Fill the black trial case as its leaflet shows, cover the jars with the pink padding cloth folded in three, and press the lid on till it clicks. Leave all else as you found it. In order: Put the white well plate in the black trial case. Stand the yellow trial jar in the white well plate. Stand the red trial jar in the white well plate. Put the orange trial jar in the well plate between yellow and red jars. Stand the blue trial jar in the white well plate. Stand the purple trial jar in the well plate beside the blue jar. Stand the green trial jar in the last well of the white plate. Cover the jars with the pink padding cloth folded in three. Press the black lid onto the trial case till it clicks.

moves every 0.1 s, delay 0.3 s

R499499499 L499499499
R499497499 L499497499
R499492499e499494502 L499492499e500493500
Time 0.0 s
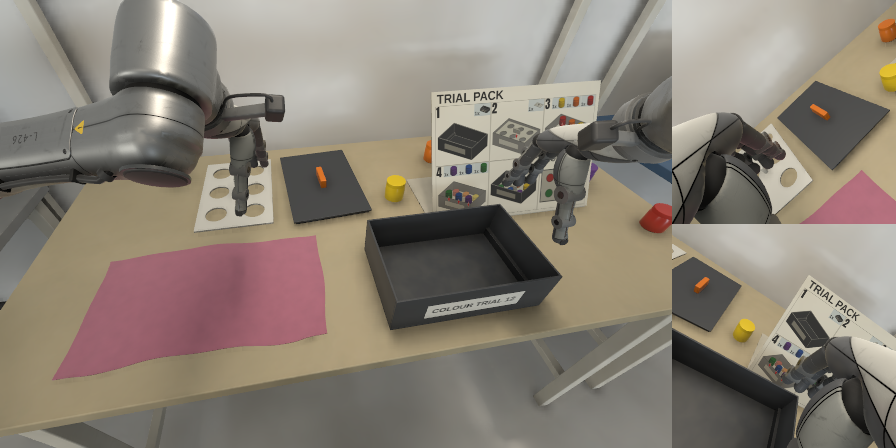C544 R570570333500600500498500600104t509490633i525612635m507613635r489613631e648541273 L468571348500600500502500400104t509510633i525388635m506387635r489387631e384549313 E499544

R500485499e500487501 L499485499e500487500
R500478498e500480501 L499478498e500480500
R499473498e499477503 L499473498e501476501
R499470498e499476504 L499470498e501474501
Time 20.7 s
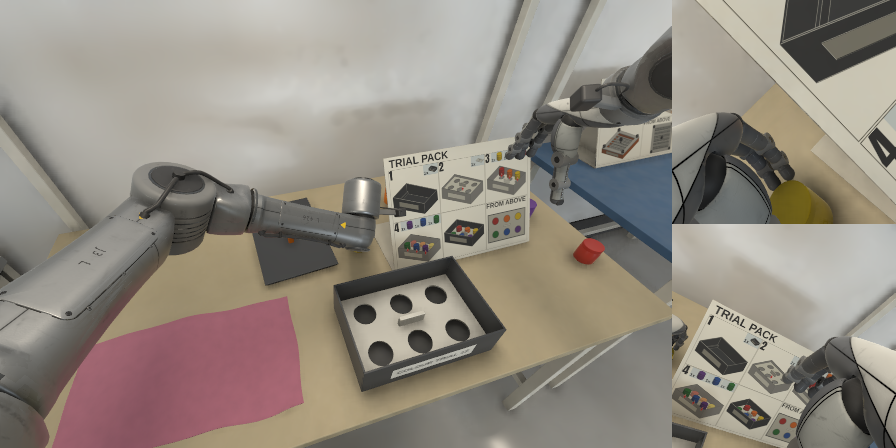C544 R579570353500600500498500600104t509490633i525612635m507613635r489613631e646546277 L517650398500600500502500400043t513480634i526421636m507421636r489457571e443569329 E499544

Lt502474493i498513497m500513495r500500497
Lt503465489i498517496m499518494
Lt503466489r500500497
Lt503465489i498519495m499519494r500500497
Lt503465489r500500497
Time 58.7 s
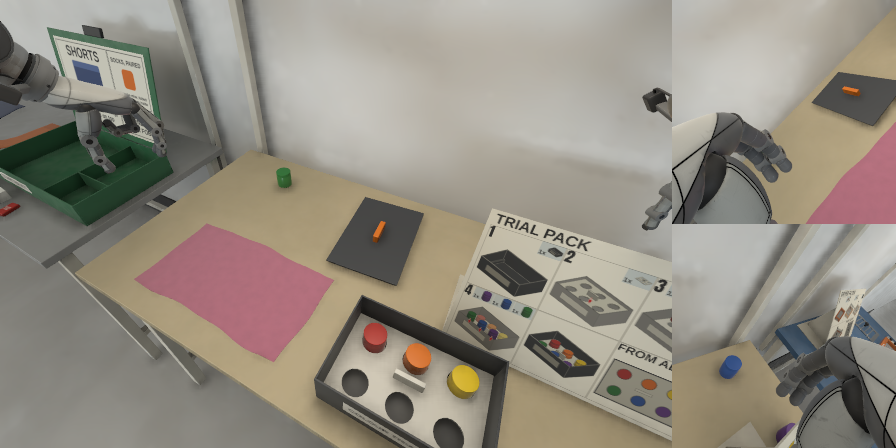C544 R642583339499600500600501493068t512509634i526592635m507593635r489543571e646515261 L410573371500600500431500428068t512491634i526407636m506407636r489457572e361510272 E499544

R554513513501498499500
R553516513502498499500e498504513
R552520512502498498500
R550523512501498498500
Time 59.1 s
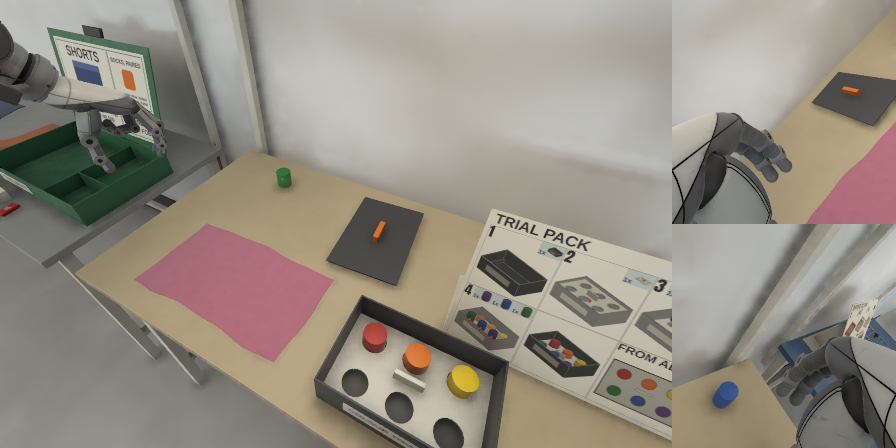C544 R664587345498600499600502496067t512509634i526592635m507593635r489543571e647518261 L410573371500600500431500428068t512491634i526407636m506407636r489457572e361510273 E499544

R547530511501498498500
R542536510501498499500
R533544507501498499500
R524549505501498498500
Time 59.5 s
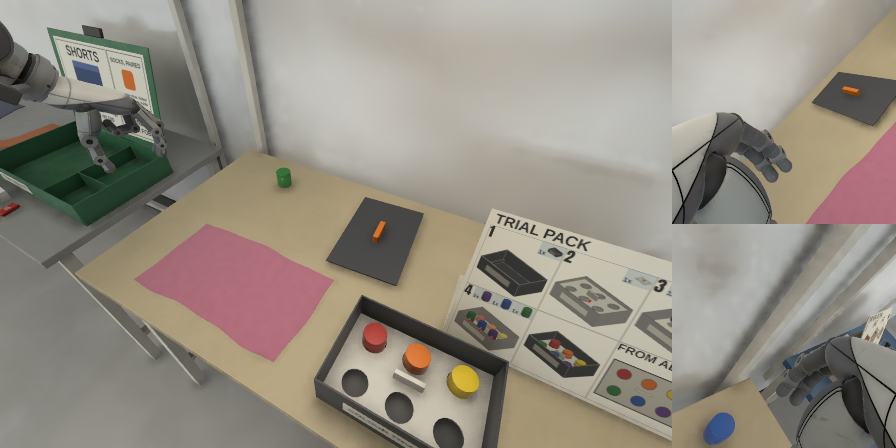C544 R685596350498600499600502499067t512509634i526592635m507593635r489543571e646521268 L410573371500600500431500428068t512491634i526407636m506407636r489457572e361510272 E499544

R512554502
R504556500502499499500
R500556499
R500553499501500499500e493530521
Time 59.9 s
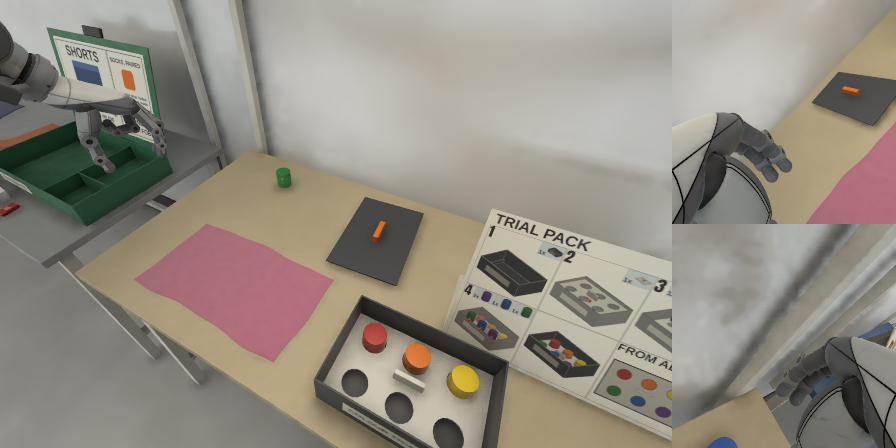C544 R698614353499600499600501501067t512509634i526592635m507593635r489543571e644531277 L410573371500600500431500428068t512491634i526407636m506407636r489457572e360510272 E499544

R499545499e492526518
R498535499
R498519498
R499507498
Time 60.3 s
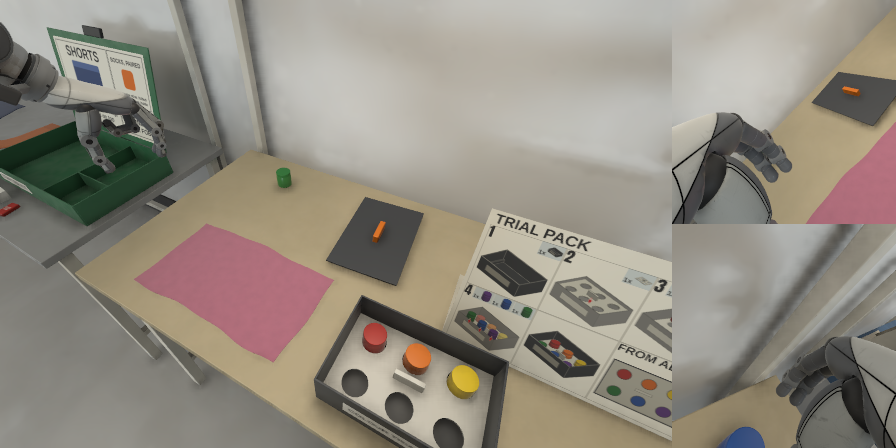C544 R698636353499600500600501502067t512509634i526592635m507593635r489543571e643542284 L410573371500600500431500428068t512491634i526407636m506407636r489457572e360510272 E499544

R500499498
hold
hold
hold
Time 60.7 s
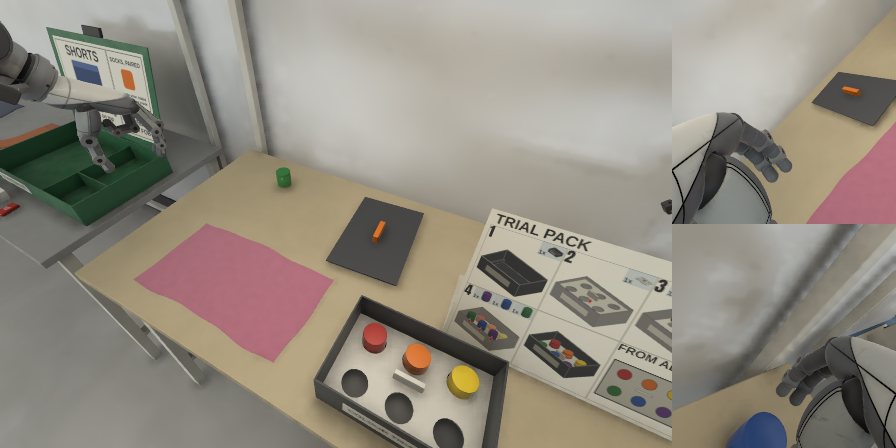C544 R698644353500600500600500502067t512509634i526592635m507593635r489543571e642545285 L410573371500600500431500428068t512491634i526407636m506407636r489457572e360510272 E499544

R498498499
L499500499
L499500499
hold
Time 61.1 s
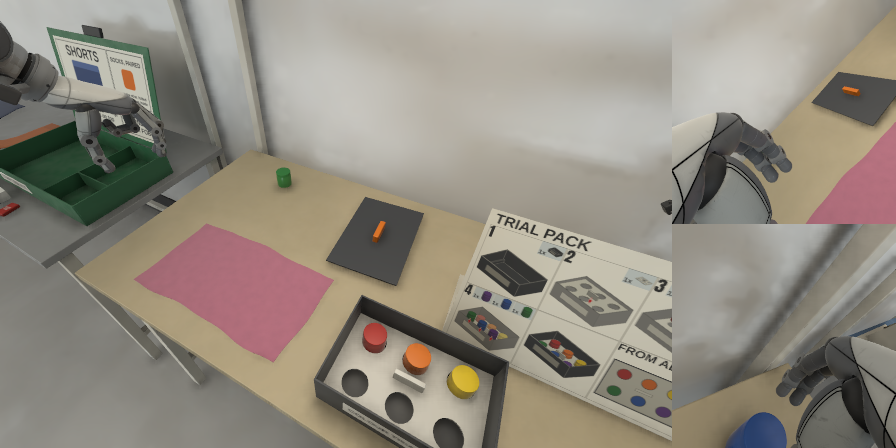C544 R698644353500600500600500502067t512509634i526592635m507593635r489543571e642545285 L410573371500600500431500428068t512491634i526407636m506407636r489457572e360510272 E499544

hold
R499506499t501504500i500497500m500497500
R498514499t501508500i500493500m500493500
R498516499t502510500i500490500m500490500
R499513499t502511500i500489500m500489500
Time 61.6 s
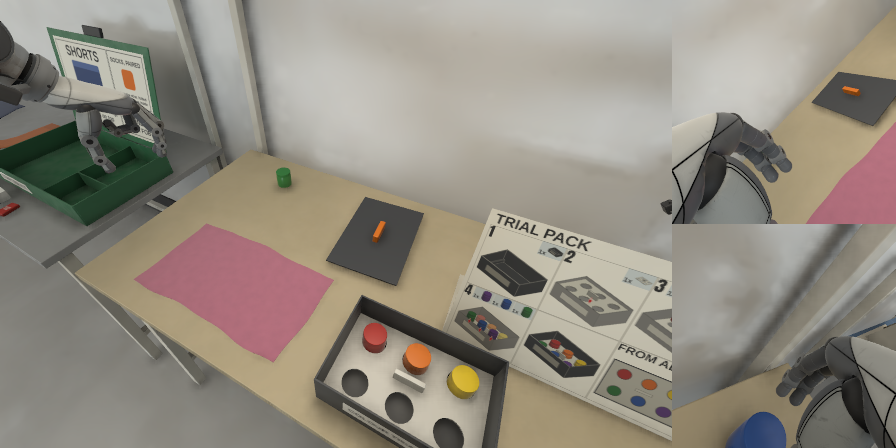C544 R698644353500600500600500502067t512509634i526592635m507593635r489543571e642546286 L410574371500600500431500428068t512491634i526407636m506407636r489457572e361510272 E499544

R500506499t502510500i500489500m500489500
Ri500495500m500496500
R498499498t500504499i499498499
Rt501518496i498492498m499493497r500500498
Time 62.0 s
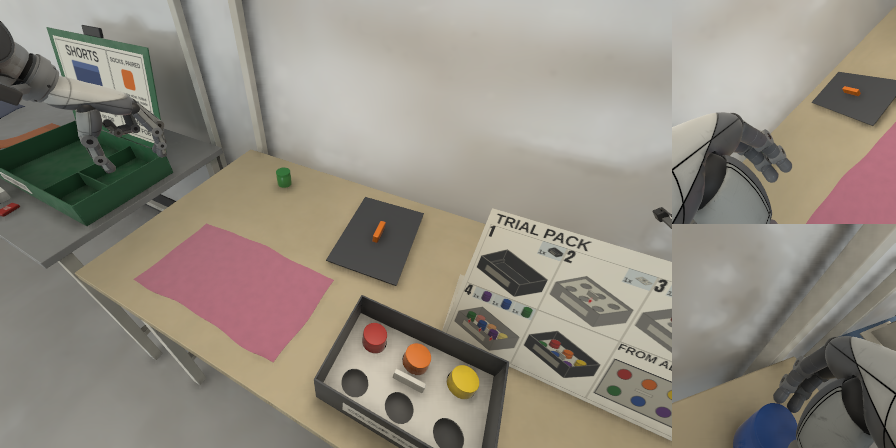C544 R698650353500600500600500502044t514521634i526580636m507581635r489543571e641550287 L410574371500600500431500428068t512491634i526407636m506407636r489457572e360510272 E499544

R499500499t503530491i498485496m499486495r500500497
Rt503533490i498482496m499484495r500500497
Rt503534490i498481496m499483495r500500497
Rt503533490r500500497
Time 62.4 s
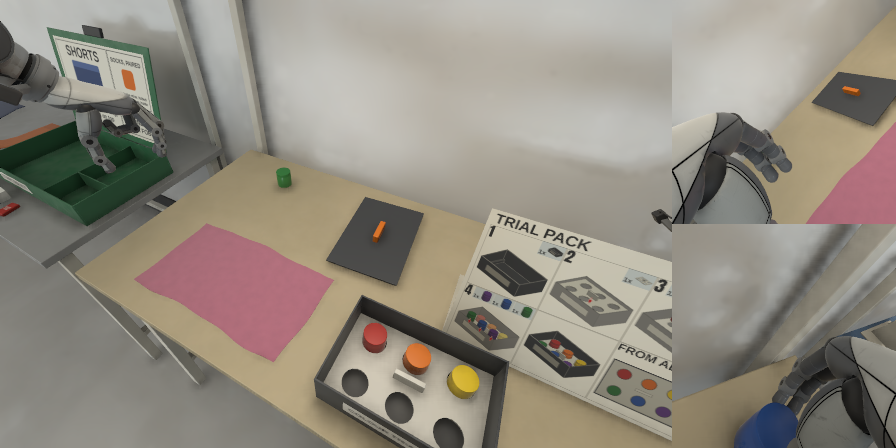C544 R698650353500600500600500502041t514522634i526579635m507579635r489543570e641550287 L410574371500600500431500428068t512491634i526407636m506407636r489457572e361510272 E499544

Rt503534489i498481495r500500497
R499498499t503534489r500501497
R499489499t502533490i498482496m500484495r500501497
R498478499500499500500t502532490i498483496r500501497
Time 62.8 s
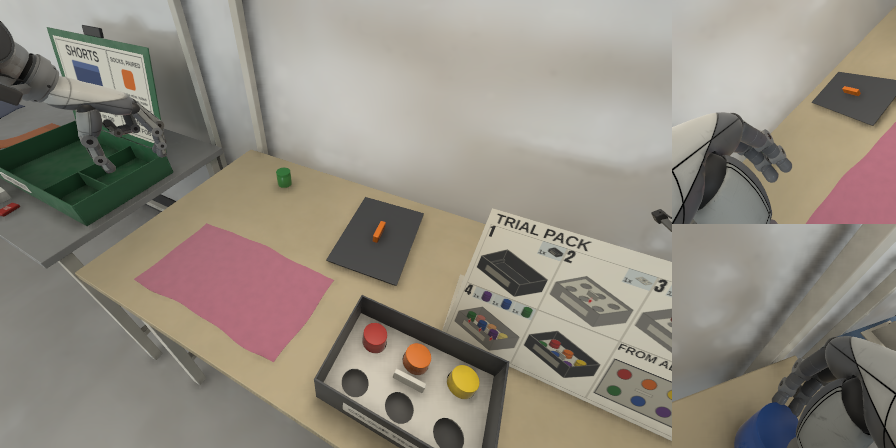C544 R698650353500600500600500502039t514523634i526578636m506578635r489544566e641550287 L410574371500600500431500428068t512491634i526407636m506407636r489457572e361510272 E499544

R493465499500498500500t502531491m500485495
R486457500500498500500t502529491i498484496m500486495r500501498
R478452501500497500500t501528492i498485496m500487496
R470452502500496500500t501527493r500502499
